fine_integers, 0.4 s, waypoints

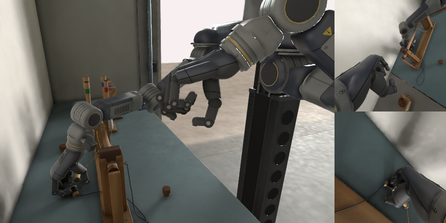R 649 36 6, -23 -4 -97, 96 16 -23, 8, tips 17 31 107, 18 63 108, 6 43 74, -10 40 66, -22 39 60. L 431 320 300, 23 5 -97, -79 59 -16, 15, tips 17 -26 106, 17 -68 108, 6 -43 74, -10 -40 66, -22 -39 60. Base. Camera 584 643 449, -34 -88 -33, -93 36 0
64864,3617,629,-19264,-22778,2739,754,1732,3057,10674,1769,6304,10785,633,4320,7372,-988,4046,6598,-2169,3904,5961,43099,32016,29964,-13255,25902,-922,1497,1719,-2588,10645,1735,-6839,10750,609,-4330,7407,-1009,-4049,6598,-2159,-3876,5986,0,0,0

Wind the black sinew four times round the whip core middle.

64897,3626,-114,-19328,-22809,2816,8,1728,3489,10678,1904,5497,10804,630,4323,7385,-989,4046,6609,-2150,3905,5966,43081,31974,29982,-13260,25901,-896,1506,1727,-2514,10667,1723,-6890,10752,619,-4262,7333,-1013,-4056,6575,-2112,-3922,5943,-11,3,0
